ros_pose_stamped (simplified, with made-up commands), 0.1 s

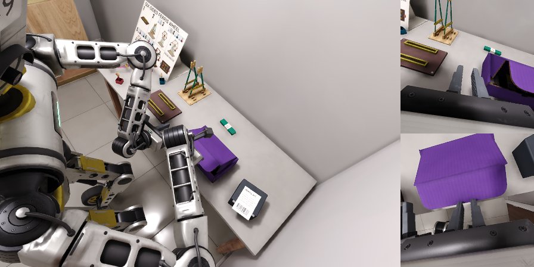R 419 -90 135, 33 10 -94, 29 -96 0, 15. L 392 74 102, 84 37 -39, 41 -91 2, 19. Base. Camera 248 -371 783, 31 46 -83, 91 -40 11
right_pose: {position: {x: 0.4191, y: -0.0901, z: 0.1350}, orientation: {x: -0.974, y: -0.145, z: -0.173, w: 0.027}}
right_gripper: {position: 0.0155}
left_pose: {position: {x: 0.3920, y: 0.0744, z: 0.1015}, orientation: {x: -0.816, y: -0.178, z: -0.540, w: 0.108}}
left_gripper: {position: 0.0186}
base: {forward: 0.0000, left: 0.0000, turn_left: 0.000}

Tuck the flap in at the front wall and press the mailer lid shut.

right_pose: {position: {x: 0.4194, y: -0.0900, z: 0.1351}, orientation: {x: -0.976, y: -0.146, z: -0.160, w: 0.024}}
right_gripper: {position: 0.0156}
left_pose: {position: {x: 0.4035, y: 0.0763, z: 0.1092}, orientation: {x: -0.832, y: -0.182, z: -0.516, w: 0.094}}
left_gripper: {position: 0.0296}
